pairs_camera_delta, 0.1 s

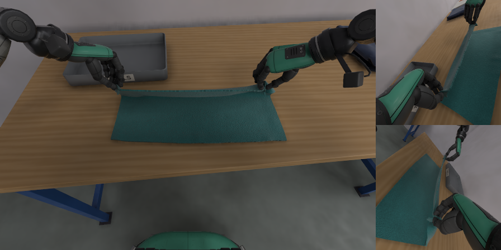R 225 -114 511, -1 36 93, -98 -17 5, 4, tips 17 40 123, 21 58 125, 4 60 125, -13 54 121, -27 56 109. L -202 -112 494, 13 63 77, -62 65 -43, 1, tips 16 -41 123, 21 -57 125, 4 -56 124, -12 -52 121, -27 -54 109. Base. Head 0 45. Camera 448, 0 -58 -81

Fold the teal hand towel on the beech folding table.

R: position x=+1 y=+20 z=-3 rotation rx=-1.0 ry=-0.8 rz=-1.0 grip=-4 thumb thumb_x=-1 thumb_y=+10 thumb_z=-4 index index_x=+0 index_y=-6 index_z=-2 middle middle_x=+0 middle_y=-4 middle_z=-1 ring ring_x=+0 ring_y=+0 ring_z=+0 little little_x=+0 little_y=+0 little_z=+0 | L: position x=+0 y=+16 z=+0 rotation rx=-0.8 ry=-0.9 rz=+1.2 grip=-1 thumb thumb_x=+1 thumb_y=-8 thumb_z=-3 index index_x=-1 index_y=+6 index_z=-2 middle middle_x=+0 middle_y=+2 middle_z=-1 little little_x=+0 little_y=+0 little_z=+0
